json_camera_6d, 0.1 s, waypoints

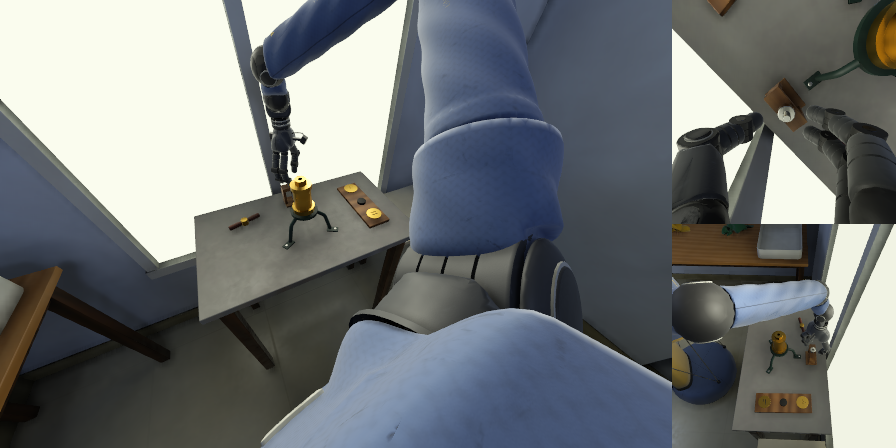R -177 -193 858, 0 70 71, -30 68 -67, 55, tips 0 -39 176, 15 39 178, -15 38 178. Base. Camera 609, 0 -70 -71
{"arm": {"position": [-0.177, -0.193, 0.858], "rotation": [0.954, 0.210, -0.212, -0.299, 0.678, -0.672], "gripper": 0.055, "thumb": [0.000, -0.039, 0.176], "index": [0.015, 0.039, 0.178], "middle": [-0.015, 0.038, 0.178]}, "base": [0.000, 0.000, 0.000]}

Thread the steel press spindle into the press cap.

{"arm": {"position": [-0.176, -0.175, 0.876], "rotation": [0.952, 0.216, -0.218, -0.307, 0.676, -0.670], "gripper": 0.026, "thumb": [0.000, -0.024, 0.176], "index": [0.015, 0.023, 0.178], "middle": [-0.015, 0.022, 0.178]}, "base": [0.000, 0.001, 0.000]}
